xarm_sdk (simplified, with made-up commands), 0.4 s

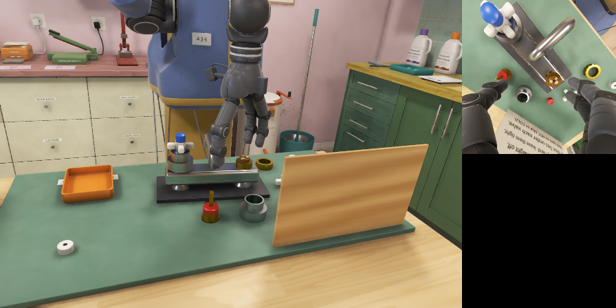R 735 -72 132, -1 1 -100, -67 74 1, 115, tips 0 -72 177, 15 65 178, -15 65 178. Base. Camera 1365 -271 410, -88 26 -41, 25 97 6
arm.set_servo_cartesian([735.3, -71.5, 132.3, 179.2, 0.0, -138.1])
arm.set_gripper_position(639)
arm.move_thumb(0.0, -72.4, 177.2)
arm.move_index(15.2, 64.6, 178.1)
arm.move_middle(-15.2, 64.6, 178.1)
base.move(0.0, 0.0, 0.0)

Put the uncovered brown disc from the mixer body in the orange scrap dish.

arm.set_servo_cartesian([710.8, -50.2, 113.1, 178.7, -0.1, -138.1])
arm.set_gripper_position(464)
arm.move_thumb(0.0, -58.2, 176.6)
arm.move_index(15.2, 45.3, 176.0)
arm.move_middle(-15.2, 45.3, 176.1)
